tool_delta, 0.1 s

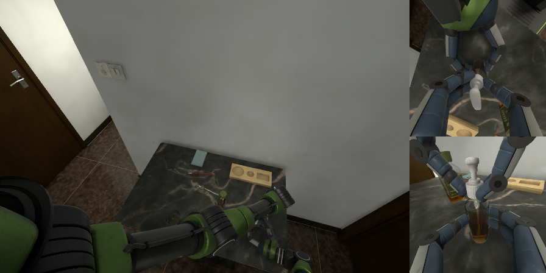R 243 961 294, -40 30 87, 91 1 41, 31, tips 0 -24 144, 12 25 146, -12 24 146. L 239 903 301, 5 100 1, -98 5 -18, 12, tips 0 15 144, 12 -13 146, -12 -14 146. Base. Camera 1024, 0 72 69, 100 0 0

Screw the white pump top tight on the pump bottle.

R499499500500500500485t500532485i500474491m500473490 L500501500500502554489t500469482i500525487m500526486 B500500500
